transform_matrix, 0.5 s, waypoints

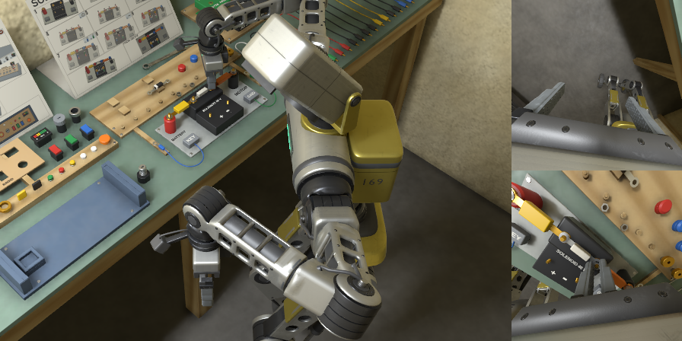R 281 -418 938, 0 0 -100, 16 -99 0, 12. L 293 312 1115, 0 0 -100, 0 -100 0, 110. Base. Camera 277 1031 2279, -6 -64 -76, -100 5 4
right matrix: 0.987 0.164 0.003 0.281 0.164 -0.987 0.001 -0.418 0.003 -0.001 -1.000 0.938; gripper: 0.012
left matrix: 1.000 0.001 0.000 0.293 0.001 -1.000 0.000 0.312 0.000 0.000 -1.000 1.115; gripper: 0.110
base: 0.000 0.000 0.000

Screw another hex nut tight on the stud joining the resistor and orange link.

right matrix: 0.550 -0.835 0.002 0.281 -0.835 -0.550 0.000 -0.418 0.001 -0.001 -1.000 0.938; gripper: 0.000
